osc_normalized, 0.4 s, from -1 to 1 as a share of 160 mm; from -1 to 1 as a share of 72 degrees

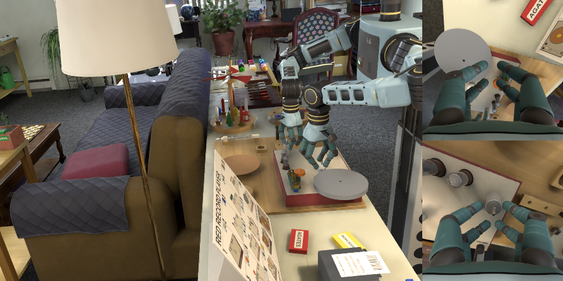R 375 -15 106, 0 0 -100, 33 -94 0, 31, tips 18 -23 131, 19 24 131, -19 11 128, -19 -11 128. L 340 277 179, -1 -2 -100, 96 27 -1, 14, tips 18 15 131, 19 -15 131, -19 -15 131, -19 14 131. Base. Camera 590 1355 772, 6 -91 -42, -100 -2 -10

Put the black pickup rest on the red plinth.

[0.087, -0.056, 0.001, 0.000, 0.000, 0.706, 0.48, 0.000, 0.010, 0.000, 0.000, -0.008, 0.000, 0.000, 0.049, 0.017, 0.000, -0.051, 0.017, 0.000, 0.000, 0.000, 0.000, 0.000, 0.000, 0.76, 0.000, 0.000, 0.000, 0.000, 0.000, 0.000, 0.000, 0.000, 0.000, 0.000, 0.000, 0.000, 0.000, 0.000, 0.000]
